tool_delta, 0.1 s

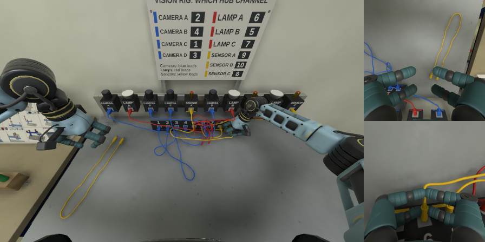R 269 546 412, -22 98 2, -97 -21 -6, 0, tips 19 -4 107, 19 7 107, -19 11 107, -19 -11 107. L -290 338 218, 0 100 0, -100 0 0, 25, tips 19 21 109, 19 -21 109, -19 -20 109, -19 20 109. Base. Head 0 47. Camera 574, 0 73 69, 100 0 0

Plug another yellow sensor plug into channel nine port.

R490499499500500500500t500510491i500483484m500484486r500516486 L499500500500500500501t500500500i500500500m500500500r500500500 B500500500
